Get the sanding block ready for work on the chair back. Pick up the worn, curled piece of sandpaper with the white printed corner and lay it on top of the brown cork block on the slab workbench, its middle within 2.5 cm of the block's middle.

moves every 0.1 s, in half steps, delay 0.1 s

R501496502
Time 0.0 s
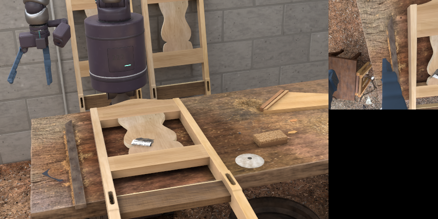C524 R384651644500600500597500525116e402546694

R501498502
R501508502e501516497
R501522502e502530499
R501536502e501540497
R501542502e500542496
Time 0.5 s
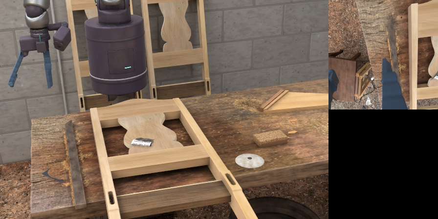C524 R384656644500600500597500525116e402552693

R501534502e499538498
R501534502e500540500
R502534503e500542500
R502540503e499544498
R501540502e501544497
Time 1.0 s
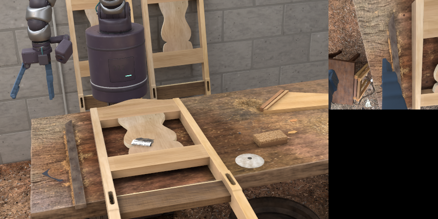C524 R384667644500600500597500525116e402560693

R501532502e502538499
R504524502e502532499
R502528503e500536500
R501536502e500542500
R501538502e499546498
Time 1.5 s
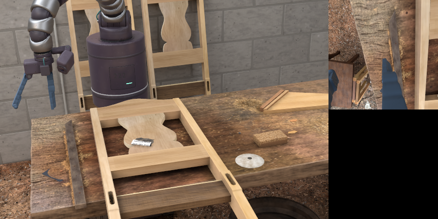C524 R384677644500600500597500525116e402570693

R501538502e502546499
R501536502e502544499
R501532502e502540499
R499522503e500532500
R501510502e500520500
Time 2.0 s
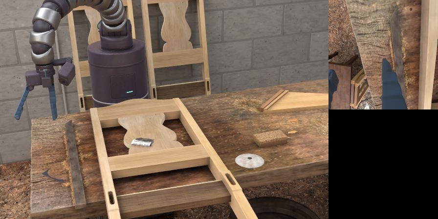C524 R384688644500600500597500525116e402583694

hold
hold
hold
hold
R524492493496504500500
